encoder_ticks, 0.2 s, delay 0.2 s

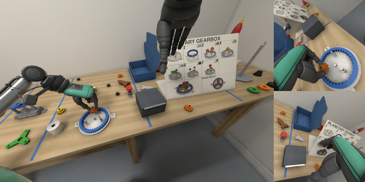R joints 134 24 -80 105 -96 98 -100, 472 20 276, 0 0 -100, 100 0 0, 96, tips 15 -12 123, 21 106 124, 4 106 125, -13 107 122, -28 104 102. L joints -4 66 33 123 100 -82 -40, 411 316 61, 2 0 -100, -46 89 -1, 6, tips 15 -31 124, 16 -60 126, 7 -44 66, -10 -41 59, -21 -41 53. Torso joints 142. Base. Camera 204 24 386, 72 23 -66, 25 -97 -7
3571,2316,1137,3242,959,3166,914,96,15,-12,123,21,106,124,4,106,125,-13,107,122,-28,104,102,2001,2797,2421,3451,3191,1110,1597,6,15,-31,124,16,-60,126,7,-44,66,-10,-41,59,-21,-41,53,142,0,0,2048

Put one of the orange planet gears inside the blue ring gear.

3571,2316,1137,3242,959,3166,914,96,15,-12,123,21,106,124,4,106,125,-13,107,122,-28,104,102,1988,2782,2409,3453,3170,1123,1587,0,15,-36,123,16,-54,124,7,-44,66,-10,-41,59,-21,-41,53,142,0,0,2048
